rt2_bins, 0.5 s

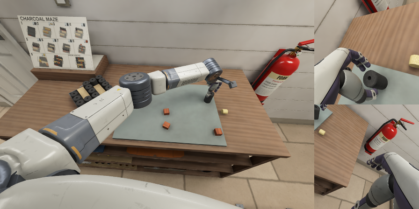R 360 -516 263, 0 0 -100, 100 0 0, 96, tips 15 -12 123, 21 106 124, 4 106 125, -13 107 122, -28 104 102. L 662 -184 90, -1 0 -100, -81 58 0, 51, tips 15 -14 125, 24 -80 126, 6 -78 126, -10 -40 66, -21 -39 60. Base. Head 12 52. Camera 123 16 600, 60 13 -79, 21 -98 0

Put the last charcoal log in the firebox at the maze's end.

0 128 128 128 128 128 128 0 128 128 128 128 128 128 128 128 128 128 128 128 128 128 128 128 128 116 129 126 128 201 128 124 128 128 136 128 128 135 127 128 128 128 128 128 128 128 128 128 128 128
